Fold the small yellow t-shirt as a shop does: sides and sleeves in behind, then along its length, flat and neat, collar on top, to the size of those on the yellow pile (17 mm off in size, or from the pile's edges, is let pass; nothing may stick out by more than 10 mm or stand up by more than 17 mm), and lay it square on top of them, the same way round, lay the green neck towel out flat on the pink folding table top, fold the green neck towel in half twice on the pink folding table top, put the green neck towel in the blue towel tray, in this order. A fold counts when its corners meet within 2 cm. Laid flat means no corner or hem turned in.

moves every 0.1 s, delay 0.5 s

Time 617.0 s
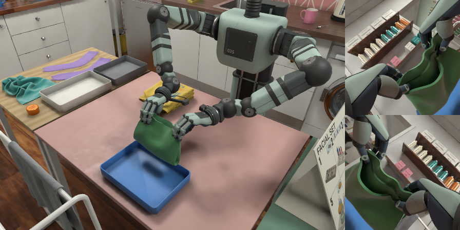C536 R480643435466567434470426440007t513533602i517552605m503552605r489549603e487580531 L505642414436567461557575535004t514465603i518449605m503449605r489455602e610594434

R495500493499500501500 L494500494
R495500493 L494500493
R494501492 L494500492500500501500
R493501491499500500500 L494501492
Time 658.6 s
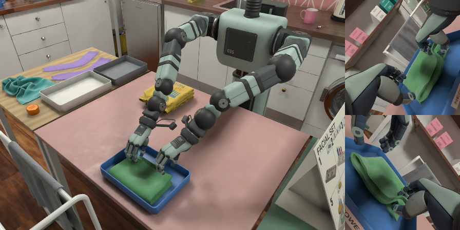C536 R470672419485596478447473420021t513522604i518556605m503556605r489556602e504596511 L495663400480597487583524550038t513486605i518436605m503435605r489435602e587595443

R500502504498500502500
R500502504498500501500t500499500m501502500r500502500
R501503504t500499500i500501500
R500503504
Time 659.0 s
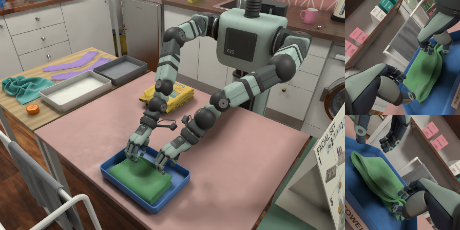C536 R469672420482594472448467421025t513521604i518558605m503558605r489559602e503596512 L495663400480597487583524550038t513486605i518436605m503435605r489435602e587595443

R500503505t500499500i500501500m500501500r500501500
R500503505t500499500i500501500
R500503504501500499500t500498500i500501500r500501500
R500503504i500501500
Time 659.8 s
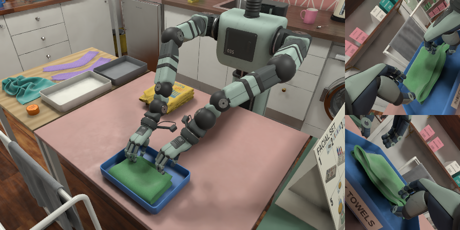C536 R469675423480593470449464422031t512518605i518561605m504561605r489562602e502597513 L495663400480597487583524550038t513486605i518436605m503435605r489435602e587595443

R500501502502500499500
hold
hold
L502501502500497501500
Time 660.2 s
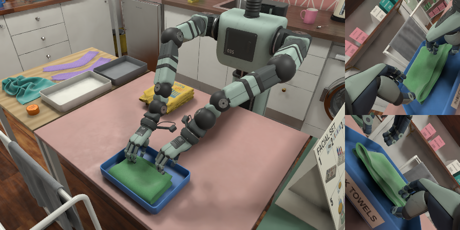C536 R468676423480594471448465422033t512517605i518562605m504562605r489562602e501597513 L495663400480597487583524550038t513486605i518436605m503435605r489435602e587595443

L503503502499493502500i500499500
L504505502498492502500
L504505502498491503500m500499500
Rm499500500 L504506502497491503500
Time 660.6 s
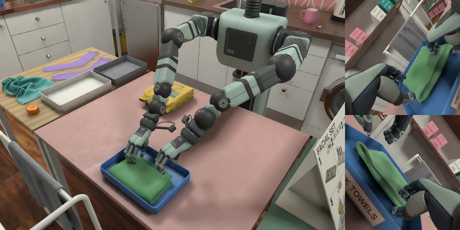C536 R468677424482595473448467421033t512517605i518562605m504562605r489563602e501597513 L495663400480597487583524550038t513486605i518436605m503435605r489435602e587595443

L503506502497492503500t500501500r500499500
L503507502497493503500
L502507502497495503500i500499500
L502508502497498503500
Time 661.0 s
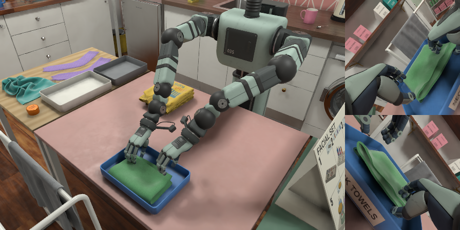C536 R468677424482595473448467421033t512517605i518562605m504563605r489563602e502597513 L496664400478596484577527558038t513486605i518435605m503435605r489435602e588596442

L502508502497500503500t500501500m500499500r500499500
Rm501500500 L502507501497500503500i500499500
L501506502497500504500t500501500
L501506502497500503500
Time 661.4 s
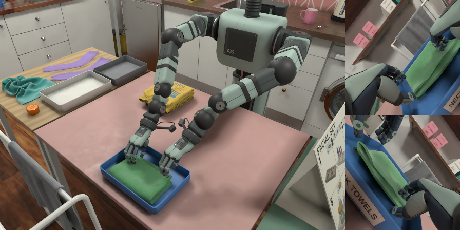C536 R468677424482595473448467421033t512517605i518562605m503563605r489563602e502597513 L497668400476594477568533565039t513487604i518435605m503434605r489434602e588598442

L501506501497500503500t500501500i500499500
L500505501497500503500
L501504502498500502500
L501502502
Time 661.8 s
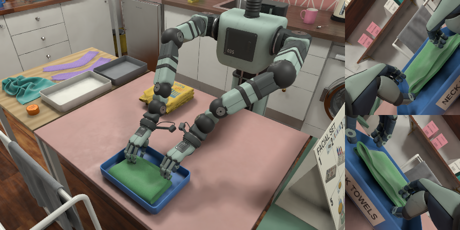C536 R468677424482595473448467421033t512517605i518562605m503563605r489563602e502597513 L498671400472592473566539564041t512487604i518434605m503434605r489433602e589601442

hold
hold
Rt500499500 L500499500499500501500i500501500
R500499501499500500500 L499500500t500499500m500501500r500501500
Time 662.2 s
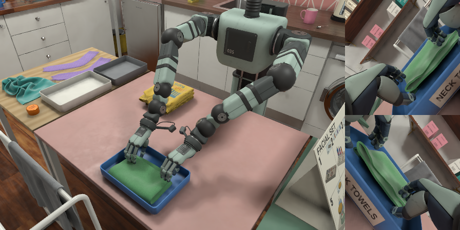C536 R468677424482595473448467421033t512517605i518562605m504563605r489563602e501597513 L498674400468590469564544563042t512488604i518433605m503434605r489433602e589603442

R500499501498500501500 L499500500499500501500t501495500i500502500
Ri499501500 L499499500t500498500
R501498501499500501500m499500501 L500499499499500501500t500497500i500502500m500501500r500501500
R500497501499500501500 L500500499t500496500i500503500m500502500r500502500
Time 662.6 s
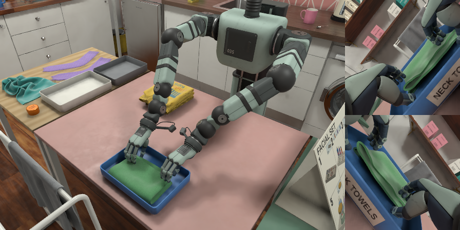C536 R468677424482595473448467421033t512517605i518562605m504563605r489563602e502597513 L498674400467589468564546562042t512488604i518433605m503434605r489433602e589604442

R500497501 L500500499t500499500i500501500m500501500
R500497501499500500500i501500500m500500499 L499499499t500496500i500503500m500502500r500503500
R500496500 L499498499t500501500i500501500m500502500r500502500
R500496500i501499500 L499498499t500499500i500502500
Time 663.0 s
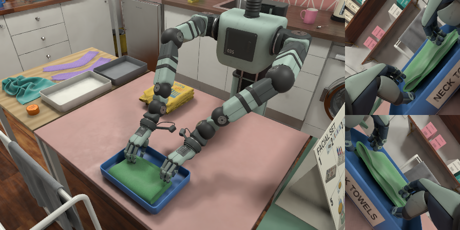C536 R468677423481594471448465422034t512516605i517563605m504563605r489563602e501597513 L497674400466588467563547562038t513485605i518435605m503435605r489434602e588605442

R501496500 L500497499501500499500m500502500r500501500
R501496500t500501500r500499500 L500496499501500498500r500501500
R500495499m500499500 L499495499501500499500t500497500i500502500r500504500
R500495499i500499500 L499495499501500499500t500495500i500503500m500501500r500506500
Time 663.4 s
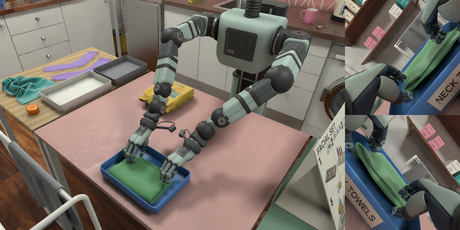C536 R468676423480593470448464422034t512516605i517563605m503562605r489563602e501597513 L496675399466588467563547561033t513483605i518437605m503436605r489436602e588605442

R500496500 L500495498501500499500t500499500i500501500r500502500
R500496500501500500500t500501500 L499495499501500499500i500501500m500502500
R499496499i500499500 L499496499
R500496499501500499500t500501500m500499501r500499500 L500496499t500500499
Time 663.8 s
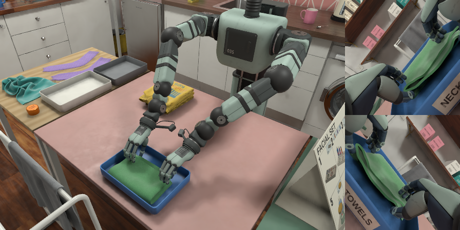C536 R468674422480593470448464422034t512516605i518562605m503562605r489562602e501596513 L496673398467589468564545562031t513482605i518439605m503439605r489438602e587604443

R500496500 L500496499500500499500t500499500m500501500
R500496500501500499500t500501500i500499500m500499500 L500496498m500501500r500501500
R500496500 L500497499t500496500i500502500r500504500
R500497499501500500500t500502500m500499500r500499500 L500498499501500500500t500499500i500501500r500501500
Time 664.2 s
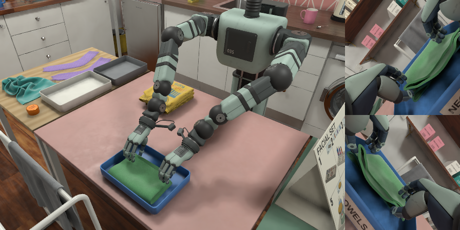C536 R467673422480594471448465422032t512517605i518561605m503562605r489562602e502596513 L495672397469590470564544563027t513481605i518441605m503440605r489441602e587604443

R500497499501500500500t500501500 L500497499
R500497500501500499500
L501498500t500501500
hold
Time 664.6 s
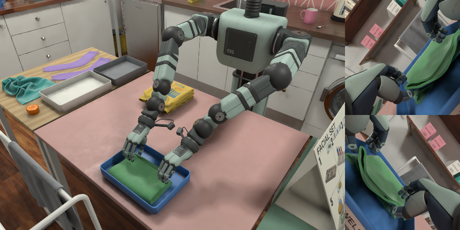C536 R467672421482594472448467421030t513518605i518560605m503560605r489561602e502595512 L495671396469590470565543563025t513479604i518441605m503441605r489442602e586603443

hold
hold
R501499502498500501500t500501500i500499500 L501499502499501501500
R501499503496500503500t500502500i500498500m500499500r500499500 L501499502498503502500t500499500i500501500m500501500
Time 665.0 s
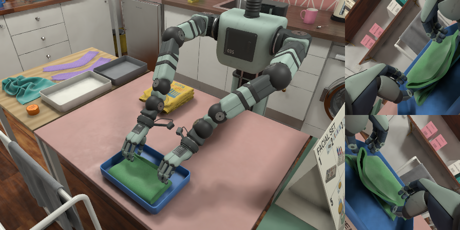C536 R467671420483595474448468421029t513519605i518560605m503560606r489560602e503596512 L495670395469591471565542563024t513479604i518442605m503441605r489442602e586603443

R501499503495500503500 L501499501497503503500
R502499503495500503500t500502500m500497500r500498500 L501499502497503503500m500501500r500501500
R501499503495500504500t500504499i500498499m500498499r500496500 L501500503498504503500t500497500i500502500r500504500
R500499502495500504500t500508498i500496499m500497499r500493500 L501499502497504503500t500493499i500504499m500502500r500506500
R501500502495500503500t500502500i500498500m500498500r500498500 L502499501497504503500t500498500i500502500r500502500
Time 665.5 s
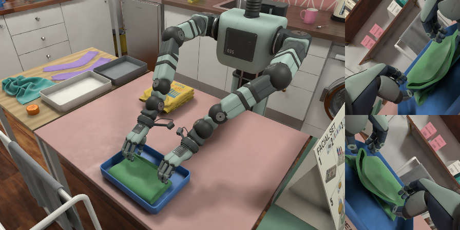C536 R467671420481594471448465422028t513519605i518559605m503560606r489560602e502595512 L495670395468590470566544561025t513479604i518442605m503442605r489442602e587603443

R501500502495500503500t500502499m500499500r500497500 L501499501498503503500t500497500i500502500r500503500
R501500502495500503500t500498501i500501501r501500500 L501499502498503503500t500501500i500500501r500499500
R501499502495500503500t500502500i500498500m500496500r500498500 L501499502498502502500t500499500i500503500m500504500r500502500
R501499502496500503500t500499500i499500500m501500500r500497500 L501499501499502502500t500498500i500502500m500501500r500504500
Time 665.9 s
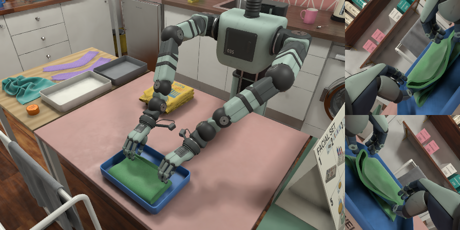C536 R467671421477591465450458424023t513522604i518557605m503557605r489557602e501595513 L494670395463587468566549557022t513477604i518444605m503442605r489444602e588603442

R501500502497500502500t500504499i500497499m500498500r500496500 L500498501499501502500t500500501i500502500r500501500
R501500502497500502500t500500501i500499500m500499500r500499500 L501499501499501502500t500497500i500503500m500503500r500502500
Rt500503500i500496500m500495500r500497500 L501499502499501501500t500499500i500502500m500501500r500503500
R501499501498500501500r500497500 L501499501499500501500t500494498i500504498m500503499r500505500
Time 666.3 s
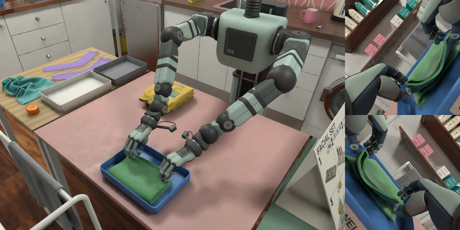C536 R467671421472586457453449428019t513524604i518556605m503555605r490554602e501596513 L495670395458584467567554551016t513475604i518446606m503445605r489446602e590605441

R501499501498500501500t500505500i500496500m500495500r500495500 L501498501499500501500t500497500i500503500m500502500r500502500
Ri500496500m500495500r500494500 Lt500496500i500504500m500504500r500504500
R500498501499500501500i500496500m500495500r500494500 Lr500505500
Rt500504500i500496500m500495500r500494500 Lt500497500i500505500m500505500
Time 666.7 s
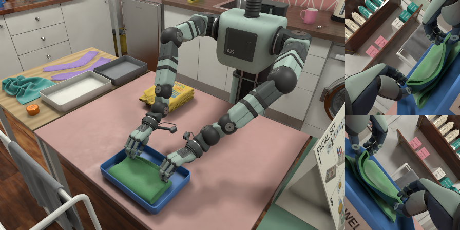C536 R467671421470583454454445430015t513526604i518554605m503553605r489551602e501597513 L495670396455583467567556549011t513473604i518449605m503447605r489449602e590605441

Rt500505500i500495500m500495500r500494500 Lt500496500i500505500m500505500r500506500
Ri500495500m500494500 Li500506499r500506500
Rt500507499i500494499m500493499 Lt500494500i500507498m500505500
Rt500504499i500493499m500493499 Lt500493500i500507498m500505500
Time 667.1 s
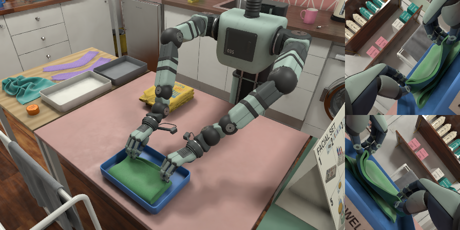C536 R467671421469582453455443431006t513530604i517549605m503548605r489545603e501597513 L495670395454582466566557549005t513469604i518453605m503450605r489453602e590605441

Lt500498499i499503499m500505500
Ri500494498m500497498 Lt500496499i499503499
Rt501510497i500497499m501495497 Lt501488497i499506498m500501499
R500499501t501515496i499496498m501494497 Lt502482495i499507497m500501498
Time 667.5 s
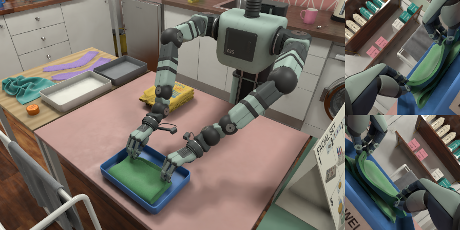C536 R467671421468582452455443432003t512530606i518546606m503544607r489539603e501597513 L495670395454582466566557549001t513469605i518455606m503455605r489460603e590605441

Rt501519494i499493497m501493496 Lt502480494i499509497m500502499
hold
hold
hold
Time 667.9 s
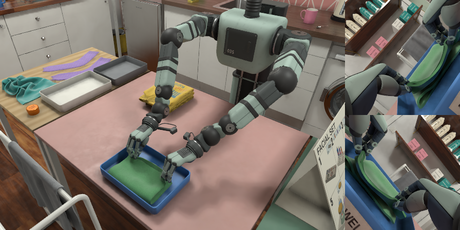C536 R467671421468582452455443432002t512527606i518542605m503542607r489538603e501597513 L495670395454582466566557549000t512470606i518457606m503460605r489462602e590605441

Lt501482494i499511496
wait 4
R501498501 L501498501
R501497501 L501497500
R500495501 L501495500
R500495501 L501494500
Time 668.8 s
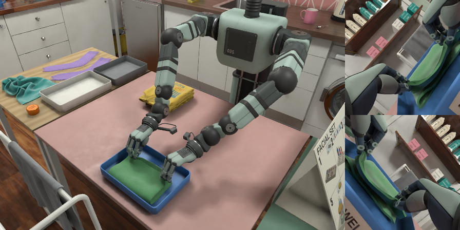C536 R467671421468582452455443432001t512529606i518543605m503542607r489538603e501597513 L495670395454582466566557549000t513467606i519456606m503461605r489462602e590605441

R500495501 L500494500
R500495501 L500494499
R500495500 L500494499
R500495500 L501495499
R500494500 L500495499
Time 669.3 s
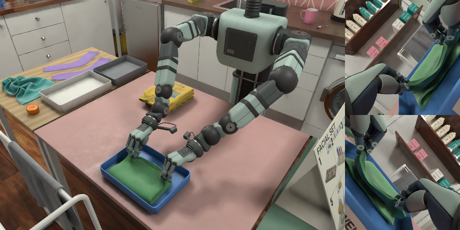C536 R467669421468582452455443432001t512529606i518543605m503542607r489538603e501596513 L495668395454582466566557549000t513467606i519456606m503461605r489462602e591604441

R499494500 L500495499
R499494499 L500494499
R498495499 L500494498e501504500
R499495499 L499495498e498504501
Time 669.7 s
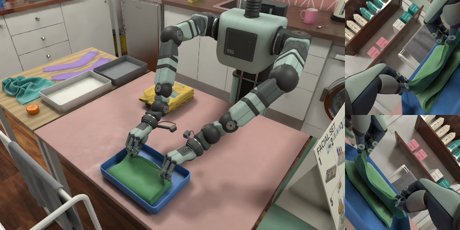C536 R467668420468582452455443432001t512529606i518543605m503542607r489538603e501595513 L495666394454582466566557549000t513467606i519456606m503461605r489462602e591603440

R499496498 L499496498e497503502
R498496498 L498496498
R498497499 L499496498
R499496499 L499496499
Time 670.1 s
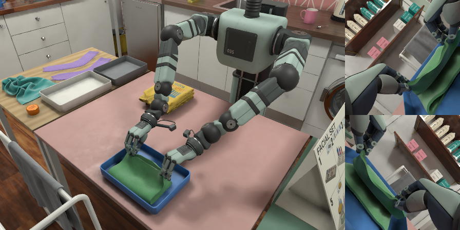C536 R466666419468582452455443432001t512529606i518543605m503542607r489538603e501594513 L494665393454582466566557549000t513467606i519456606m503461605r489462602e591602440

R500497499 L499497499
R500497500 L500498500
hold
hold
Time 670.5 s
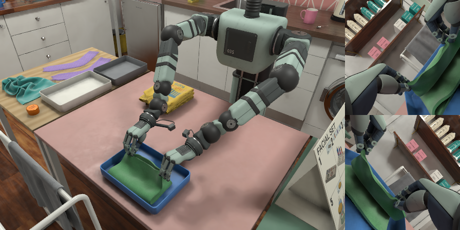C536 R465664418468582452455443432001t512529606i518543605m503542607r489538603e501594513 L493663391454582466566557549000t513467606i519456606m503461605r489462602e591603440

hold
hold
R499499501 L500498500
R498498499 L499498498
R498498498 L498498498
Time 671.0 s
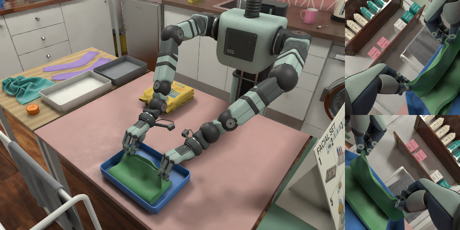C536 R465664417468582452455443432001t512529606i518543605m503542607r489538603e501594513 L493663391454582466566557549000t513467606i519456606m503461605r489462602e590603441

R499497498 L497498498
R498497498 L497497497
R498497497 L497497497
R498497497 L497496496
R498497498 L497496496
R497497498 L497497497
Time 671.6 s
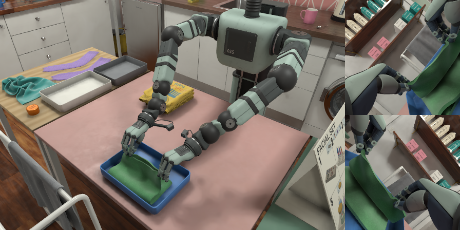C536 R464663416468582452455443432001t512529606i518543605m503542607r489538603e502595513 L492662390454582466566557549000t513467606i519456606m503461605r489462602e589604441

R498497498 L497497498
R499497498 L498497498
R499497499 L499498498
hold
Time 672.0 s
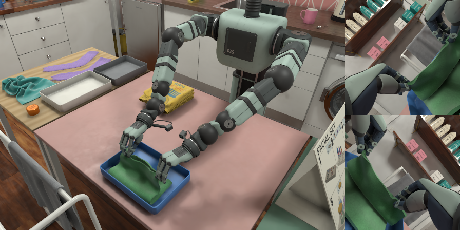C536 R463662415468582452455443432001t512529606i518543605m503542607r489538603e502597512 L491661388454582466566557549000t513467606i519456606m503461605r489462602e588605442

R500499501
hold
L501498501
hold
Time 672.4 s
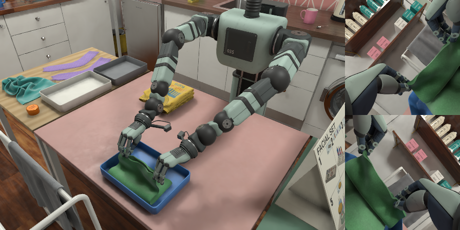C536 R461661413468582452455443432001t512529606i518543605m503542607r489538603e503598512 L489660386454582466566557549000t513467606i519456606m503461605r489462602e585606444

hold
hold
hold
hold
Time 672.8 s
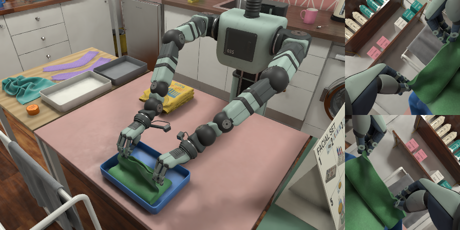C536 R461661413468582452455443432001t512529606i518543605m503542607r489538603e503598512 L489660385454582466566557549000t513467606i519456606m503461605r489462602e585606444

L502498503
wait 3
R500498501 L500498500
R499497500 L499497499
R499496499 L498496499
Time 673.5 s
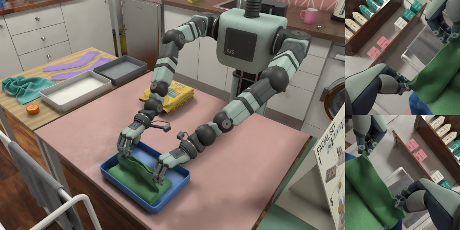C536 R461661413468582452455443432001t512529606i518543605m503542607r489538603e503598512 L489660386454582466566557549000t513467606i519456606m503461605r489462602e585606444

R498496499 L499495499
R498495498 L499495499
R498495498 L498495498
R498495498 L498495498
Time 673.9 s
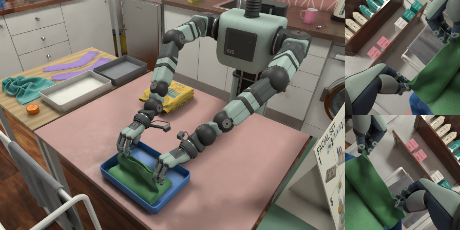C536 R461661413468582452455443432001t512529606i518543605m503542607r489538603e503598512 L488660385454582466566557549000t513467606i519456606m503461605r489462602e585606444

R498495498 L498495498
R498495499 L499495498
R498496499 L499495499
R499496499 L499496500
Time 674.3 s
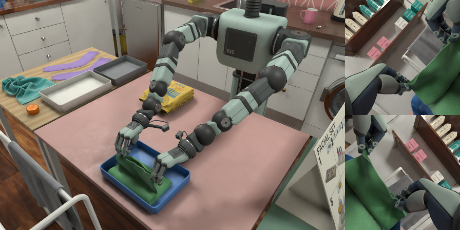C536 R460660411468582452455443432001t512529606i518543605m503542607r489538603e503599511 L487658384454582466566557549000t513467606i519456606m503461605r489462602e584607445

R500496500 L500497500
R500497501
hold
hold
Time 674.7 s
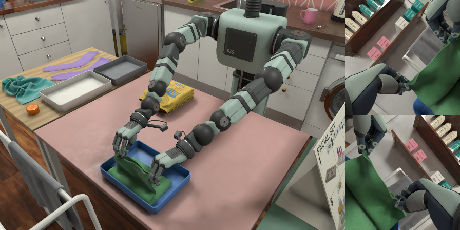C536 R458658409468582452455443432001t512529606i518543605m503542607r489538603e504601511 L486656382454582466566557549000t513467606i519456606m503461605r489462602e581608447

hold
hold
hold
R501498503 L502498503
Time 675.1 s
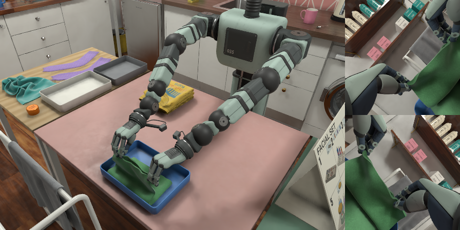C536 R458657409468582452455443432001t512529606i518543605m503542607r489538603e505602511 L485656381454582466566557549000t513467606i519456606m503461605r489462602e580609448

hold
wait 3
R501500502 L503499503
R501501503 L503501503
R502502503 L503502502
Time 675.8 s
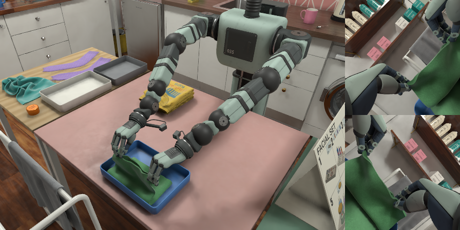C536 R458657409468582452455443432001t512529606i518543605m503542607r489538603e504601511 L485656381454582466566557549000t513467606i519456606m503461605r489462602e580609448

R502503503 L502503503
R502503503 L502503504
R502503503 L503503504
R502504503 L504503504
R502503504 L504503504
R503503504 L504503504
